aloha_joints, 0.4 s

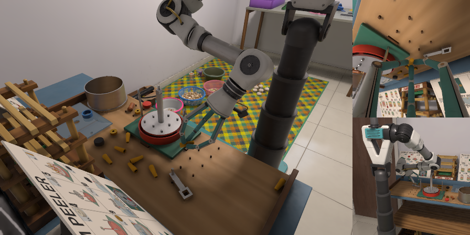R joints 42 29 -94 110 13 -103 69, 473 -132 96, 42 -39 -82, 89 35 28, 9, tips 0 -13 199, 11 6 198, -6 4 197. Torso joints 540. Base. Camera 866 172 567, -60 -53 -60, -65 76 -2
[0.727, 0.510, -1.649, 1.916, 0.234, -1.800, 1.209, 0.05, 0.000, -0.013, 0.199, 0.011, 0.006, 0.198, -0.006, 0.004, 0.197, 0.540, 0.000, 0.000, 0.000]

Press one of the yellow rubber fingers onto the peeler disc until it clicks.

[0.915, 0.738, -1.291, 1.998, 0.837, -1.691, 0.873, 0.00, 0.000, -0.003, 0.195, 0.001, -0.003, 0.194, 0.000, 0.000, 0.195, 0.540, 0.000, 0.000, 0.000]
